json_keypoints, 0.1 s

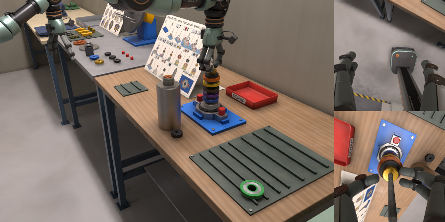R 662 -340 181, -1 0 -100, -100 -6 1, 35, tips 0 -26 129, 12 26 130, -12 26 130. L 458 259 180, 0 0 -100, 0 -100 0, 126, tips 0 75 145, 12 -74 147, -12 -74 147. Base. Camera -168 -852 550, 66 58 -48, 64 -76 -3
{"right": {"points": [662.7, -340.1, 301.5, 689.1, -338.3, 181.2, 634.2, -341.4, 181.7], "thumb": [0.0, -26.4, 129.0], "index": [11.5, 25.7, 130.4], "middle": [-11.5, 25.5, 130.3]}, "left": {"points": [458.1, 259.4, 299.7, 457.9, 186.3, 179.7, 457.9, 332.4, 179.7], "thumb": [0.0, 75.1, 145.4], "index": [11.5, -74.1, 146.5], "middle": [-11.5, -74.1, 146.5]}, "base": [0.0, 0.0, 0.000]}

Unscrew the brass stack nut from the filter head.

{"right": {"points": [662.9, -340.3, 290.4, 690.5, -338.5, 170.3, 634.4, -341.5, 170.5], "thumb": [0.0, -26.8, 128.7], "index": [11.5, 26.6, 130.5], "middle": [-11.5, 26.4, 130.5]}, "left": {"points": [458.1, 259.5, 299.6, 458.0, 186.4, 179.6, 458.0, 332.5, 179.6]}}
